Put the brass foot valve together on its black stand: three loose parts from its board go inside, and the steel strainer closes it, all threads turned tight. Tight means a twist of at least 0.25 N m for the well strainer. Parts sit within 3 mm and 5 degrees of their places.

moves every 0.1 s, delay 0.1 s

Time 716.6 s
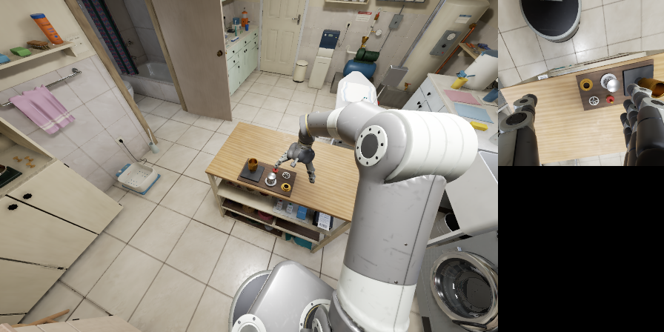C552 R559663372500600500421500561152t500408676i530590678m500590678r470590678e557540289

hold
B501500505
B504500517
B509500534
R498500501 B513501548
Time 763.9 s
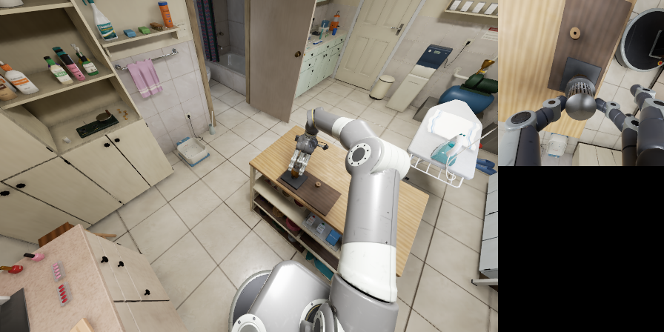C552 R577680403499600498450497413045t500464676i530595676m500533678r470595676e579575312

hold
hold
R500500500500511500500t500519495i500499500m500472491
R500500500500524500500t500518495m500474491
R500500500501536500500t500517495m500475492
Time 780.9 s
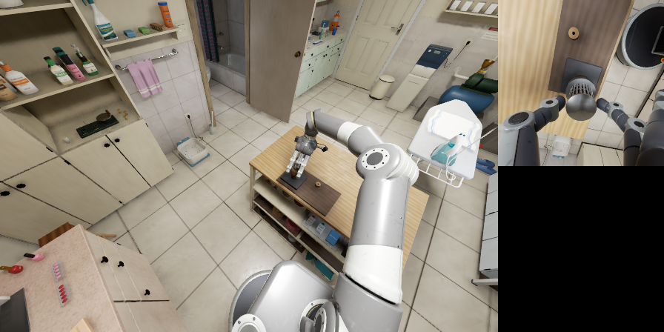C552 R577682403500600499453499412055t500460676i530625657m500538678r470624657e587580311

hold
hold
hold
Rt500508500m500492500
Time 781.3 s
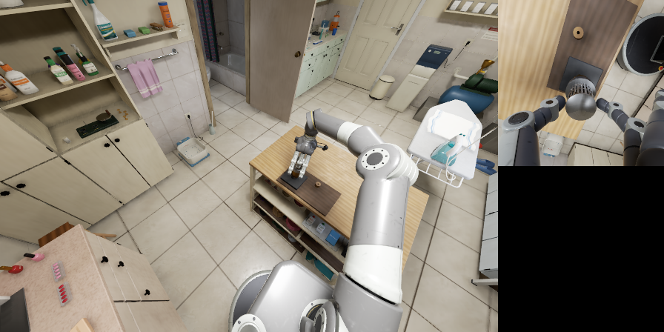C552 R577681403500600499455499411055t500460676i530625657m500538678r470624657e587580311

Rt500502500m500497500
R500500500500501500500t500507499i500498502m500490498r500496503
R500500500500503500500t500510497i500494505m500484495r500493506
R500500500500512500500t500514496i500492507m500480494r500492506
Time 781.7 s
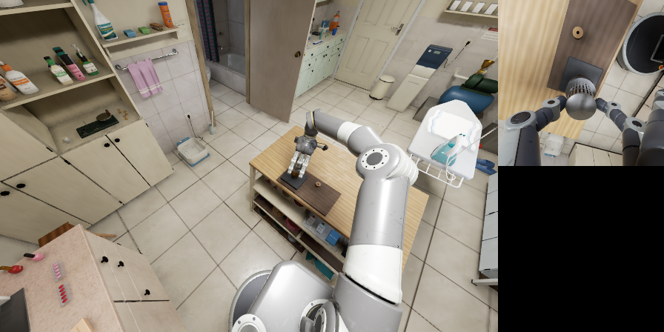C552 R577682403499600499453499412047t500464676i530622659m500534678r470621660e587580311

R500500500500523500500i500492506r500492506
R500499500500535500500t500514497i500492506m500480495r500492506
R500499500500544500500i500492506r500492505
R500500500500547500500i500492505r500492505e498497499
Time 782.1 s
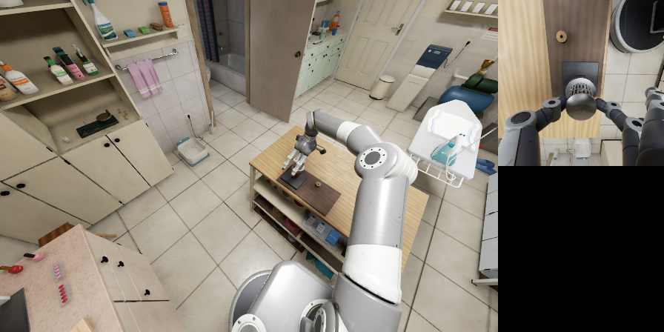C552 R577682403499600499416498446045t500465675i530613667m500534678r470611667e585579311

R500499499500548500500t500513497i500492505m500479494r500492505
R500499500500548500500r500492505
R500500500500548500500i500494504r500492504
R500500500501549500500i500494503r500491504
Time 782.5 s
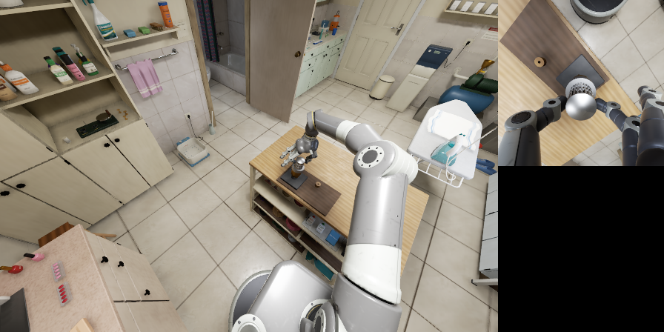C552 R577682403498600500402499518045t500465675i530604672m500533678r470601673e584577311

R500500500500549500500
R500499500500548500500
R500500500500548500500i500497501
R500500500500548500500
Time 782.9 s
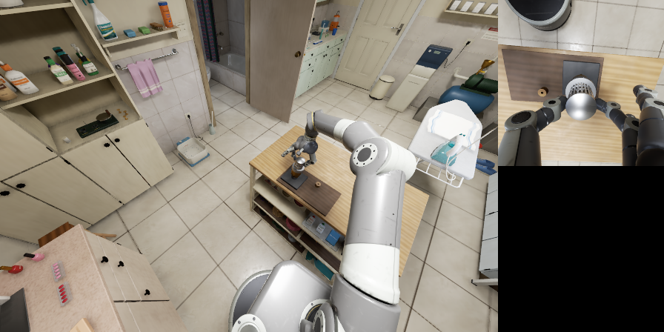C552 R577682403499600501441499581045t500465675i530599675m500533677r470595676e580574311

R500499500500548500500i500496501r500499501e494496500
R500500500500549500500
R500500500500549500500
R500499500500550500500
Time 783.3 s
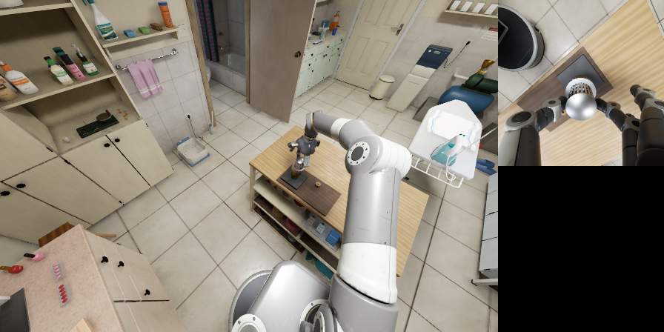C552 R577682403500600501513499599045t500465676i530595676m500533678r470594676e576573312

R500500500501551500500
R500500500501551500500
R500499500500550500500
R500500500500550500500
